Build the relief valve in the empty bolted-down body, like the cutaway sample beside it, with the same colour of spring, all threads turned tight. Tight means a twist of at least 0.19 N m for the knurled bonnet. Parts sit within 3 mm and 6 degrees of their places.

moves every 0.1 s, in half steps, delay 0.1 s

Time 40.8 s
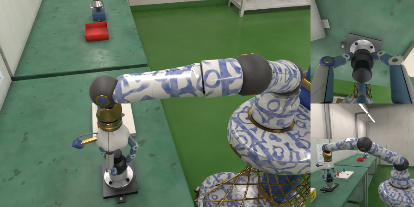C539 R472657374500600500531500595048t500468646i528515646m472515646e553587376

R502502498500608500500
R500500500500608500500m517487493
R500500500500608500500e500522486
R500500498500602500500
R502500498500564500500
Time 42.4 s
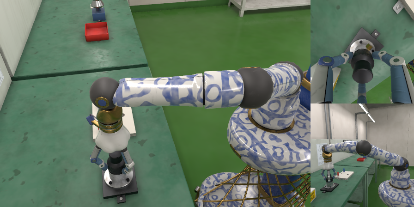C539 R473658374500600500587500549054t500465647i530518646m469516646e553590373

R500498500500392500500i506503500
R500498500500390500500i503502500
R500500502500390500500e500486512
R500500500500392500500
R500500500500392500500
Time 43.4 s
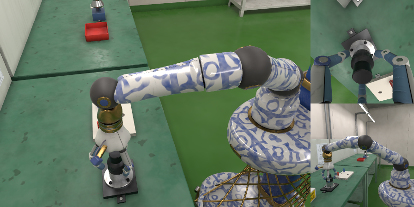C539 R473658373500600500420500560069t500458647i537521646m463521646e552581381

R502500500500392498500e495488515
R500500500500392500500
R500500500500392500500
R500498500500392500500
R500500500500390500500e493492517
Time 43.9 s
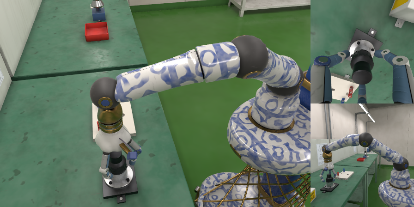C539 R473658374500600500406500467069t500458647i537521646m463521646e551577386

R500500500500392498500
R500498500500394498500
R500498502500392500500
R500500500500390500500
R500500500500392500500e495492515
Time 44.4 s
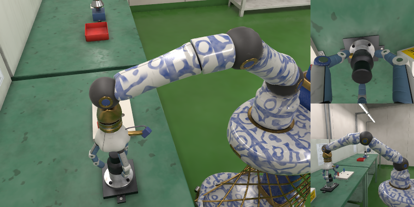C539 R473658374500600500476500403069t500458647i537521646m463521646e549575392

R500500500500392500500
R502500500500394500500
R500498502500394500500
R500498500500392500500
R500500498500392500500e495496517
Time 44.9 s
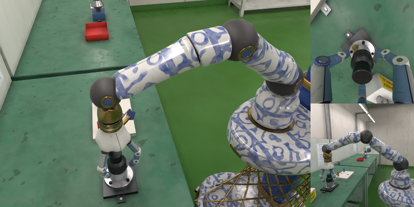C539 R473658374500600500568500427069t500458647i537521646m463521646e547573397

R500500500500392500500
R500500502500392500500
R500500500500400500500
R500500500500436500500
R500498500
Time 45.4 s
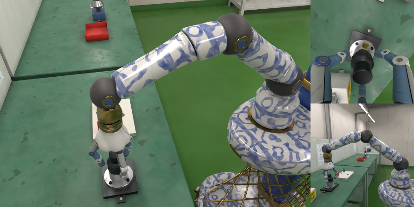C539 R473658374500600500600500505069t500458647i537521646m463521646e546573401

hold
hold
R500500500500500500500t500503500i498499500m502499500
Rt500505500i496498500m504498500
Rt500505500
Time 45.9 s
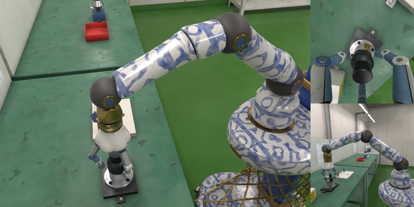C539 R473658373500600500599500516067t500459647i536521646m464521646e546572402

Rt500505500i496498500m504498500
Rt500505500i496498500m504498500
Rt500505500i496498500m504498500
Rt500505500i496498500m504498500
Rt500501500i496498500m504498500
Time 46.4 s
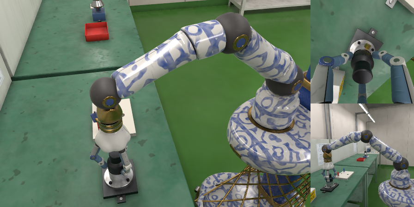C539 R473658373500600500599500516053t500466647i530517646m470517646e546572402

Ri496498500m504498500
Rt500504499i497498499m503498499
Rt500511497i490494497m510494497
Rt500517494i483490493m517490493
R500500500500508500500t500517494i481489492m519489492
R502500500500544500500
R502498500500584500500m517489493e510502479
R502498500500604500500
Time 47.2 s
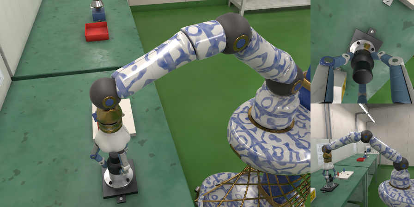C539 R473658373500600500600500494048t500468646i528516646m473516646e546573400

R502498500500608500500
R502498500500608500500
R502498500500608500500
R502498500500608500500e508506475
R500498500500608500500
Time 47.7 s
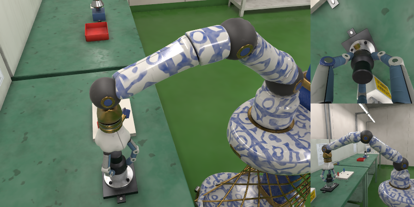C539 R473658374500600500558500419048t500468646i528516646m472516646e548574396

R500498500500610500500
R500498500500608500500
R500498498500608500500
R500498498500608500500e510510475
R500498498500610502500i483488493m518490493
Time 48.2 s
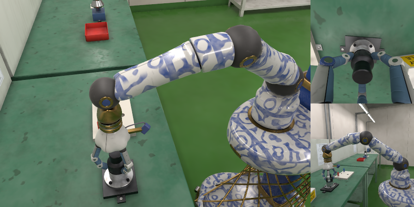C539 R473658374500600500454500411048t500468646i528516646m472516646e550576389

R500498500500608502500
R500498500500608500500
R500498498500608500500e506516479
R500498498500610500500
R500498498500608500500
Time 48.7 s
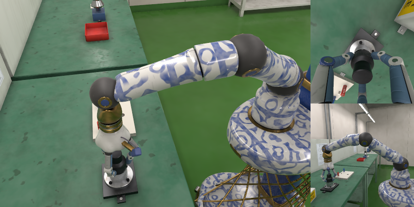C539 R473658374500600500401500490048t500468646i528516646m473516646e552580384

R500498500500608500500
R500498500500610502500e506516479
R500498500500610500500
R500496498500610500500
R500496500500608500500
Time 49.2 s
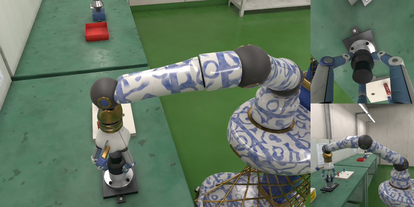C539 R473658374500600500430500571048t500469646i528516646m473516646e553583380

R500498500500608500500
R500496500500608500500e503518482
R500496500500610500500i482488492m517488492
R500498500500608500500
R500496500500608500500
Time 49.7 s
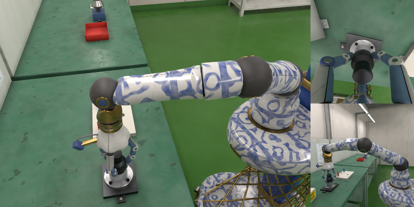C539 R473658373500600500531500595048t500469646i528516646m473516646e553588375

R500496500502610500500e502520486
R500496500500608500500
R500496500500608500500
R500496500500602500500
R502496500500564500500e502512490
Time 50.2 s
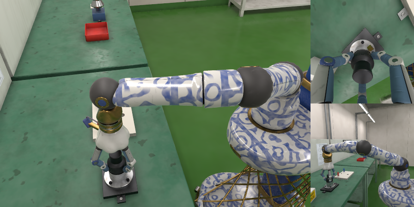C539 R472658373500600500597500526048t500469646i528516646m473516646e553592373

R502496500500524500500
hold
hold
Rt500512496i486491495m512491495
R500498500500498500500t500504499i495497499m504497499
R500498500500496500500t500499500i501500500m500501500
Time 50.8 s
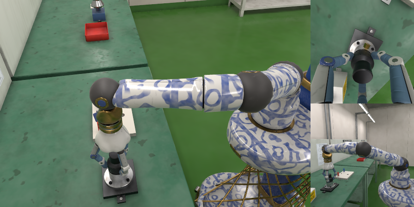C539 R473658373500600500600500507048t500468647i528516646m473516646e554593372

R500500500500488500500t500499500i501500500m499501500
R500500500500452500500t500498500i501501500m499501500
R502500500500416500500t500498500i502501500m498501500
R502498500500398500500t500495500i505502500m495503500
R500500500500392500500t500492500i507504500m493504500e498486510
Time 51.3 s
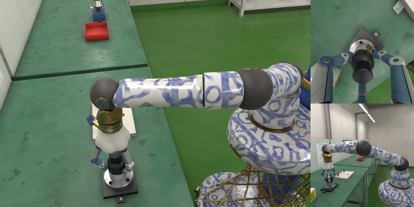C539 R473658373500600500588500548055t500465647i531518647m470517646e554590373

R500500500500390500500i505503500
R500500500500392500500
R500498502500392500500m498501500
R500498502500392500500e498486512
R500500500500392500500
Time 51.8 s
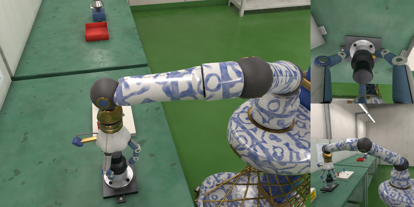C539 R473658374500600500508500600069t500458647i537521647m464521646e553586377

R502500500500392500500
R500498502500392500500
R500498502500392500500e495486515
R500500500500392500500
R500500500500392500500
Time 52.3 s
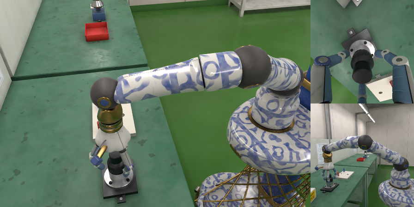C539 R473658374500600500427500568069t500457647i537521647m463521646e553582380

R500498500500392498500
R500498500500392500500e495490515
R500500500500394500500
R502500500500392500500
R500498502500392500500
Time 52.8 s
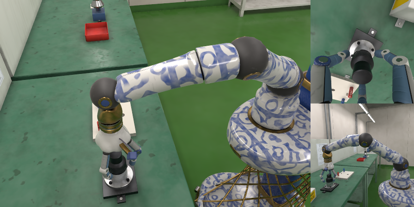C539 R473658373500600500405500468069t500457647i537521647m463521646e551578386

R500500500500392500500
R500500500500392500500
R500500500500394500500e494492513
R500498500500392500500
R500498500500392500500
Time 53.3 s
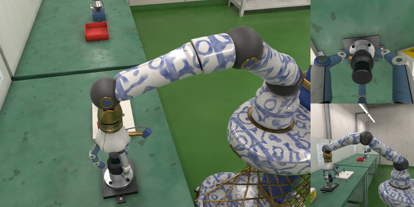C539 R473658373500600500476500403069t500457647i537521647m463521646e549575391

R500500500500394500500
R500500500500392500500
R500500500500392500500
R500498502500394500500e495496515
R500498500500392500500
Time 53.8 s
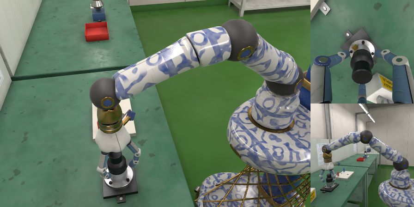C539 R473658373500600500568500426069t500457647i537521647m463521646e547573397

R502500498500392500500
R500500500500392500500
R500500502500400500500
R500500500500436500500
R500498500500476500500
